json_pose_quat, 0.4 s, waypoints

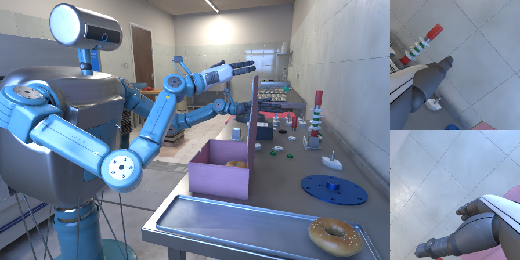R 624 95 378, 39 92 10, 90 -40 19, 88, tips 46 9 125, 22 112 122, 4 113 125. L 743 275 215, 51 -86 2, -86 -50 7, 30, tips 56 -104 74, 27 -144 97, 4 -153 102. Base. Camera 667 -702 380, -21 94 -26, 98 21 -2
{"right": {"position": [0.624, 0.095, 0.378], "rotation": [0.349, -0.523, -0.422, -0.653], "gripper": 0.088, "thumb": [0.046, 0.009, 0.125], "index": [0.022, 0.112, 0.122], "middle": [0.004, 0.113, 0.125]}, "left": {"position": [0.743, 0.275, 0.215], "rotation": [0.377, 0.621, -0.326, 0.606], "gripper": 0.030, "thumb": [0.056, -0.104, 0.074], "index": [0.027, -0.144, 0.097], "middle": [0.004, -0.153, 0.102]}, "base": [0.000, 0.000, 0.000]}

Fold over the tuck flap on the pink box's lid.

{"right": {"gripper": 0.028, "thumb": [0.057, 0.103, 0.074], "index": [0.026, 0.141, 0.100], "middle": [0.004, 0.152, 0.104]}}
